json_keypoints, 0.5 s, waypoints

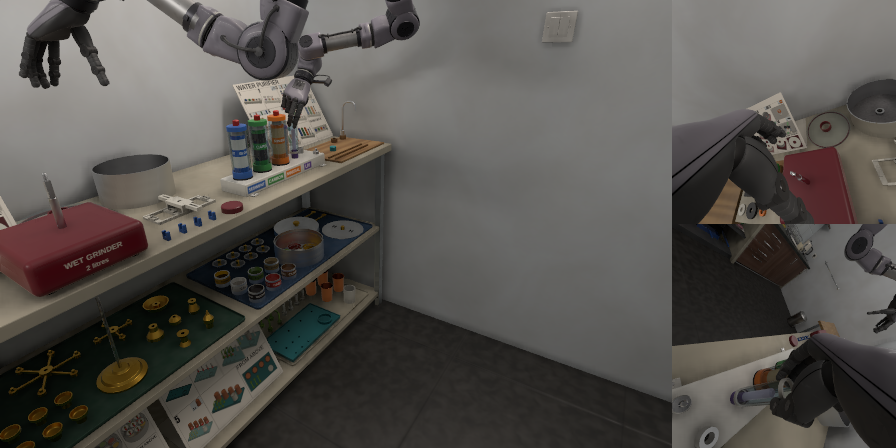R 306 -331 981, 34 4 -94, -9 100 1, 22, tips 15 29 124, 22 66 125, 5 67 125, -12 43 56, -28 40 51. L 553 285 1184, 0 0 -100, -100 0 0, 96, tips 15 12 123, 26 -105 124, 5 -106 125, -16 -106 122, -40 -102 103. Base. Camera -79 1014 1252, 17 -89 -42, -98 -17 -3
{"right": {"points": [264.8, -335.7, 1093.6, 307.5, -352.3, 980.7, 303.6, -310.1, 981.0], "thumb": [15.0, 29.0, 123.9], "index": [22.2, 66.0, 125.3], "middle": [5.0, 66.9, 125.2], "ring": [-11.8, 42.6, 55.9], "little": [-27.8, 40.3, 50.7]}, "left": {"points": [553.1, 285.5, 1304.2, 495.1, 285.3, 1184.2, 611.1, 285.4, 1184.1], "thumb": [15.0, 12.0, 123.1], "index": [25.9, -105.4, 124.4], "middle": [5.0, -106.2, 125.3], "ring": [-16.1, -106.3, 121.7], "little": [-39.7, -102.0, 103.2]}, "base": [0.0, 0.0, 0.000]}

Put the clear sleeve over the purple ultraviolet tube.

{"right": {"points": [264.8, -335.3, 1088.3, 306.8, -344.6, 975.4, 304.2, -316.9, 975.6], "thumb": [16.3, 44.7, 119.0], "index": [21.3, 58.8, 123.5], "middle": [5.0, 59.2, 122.5], "ring": [-11.6, 42.3, 56.2], "little": [-27.5, 40.0, 50.9]}, "left": {"points": [553.4, 285.5, 1304.1, 495.3, 285.3, 1184.1, 611.3, 285.4, 1184.1]}, "base": [-0.2, -0.1, 0.000]}
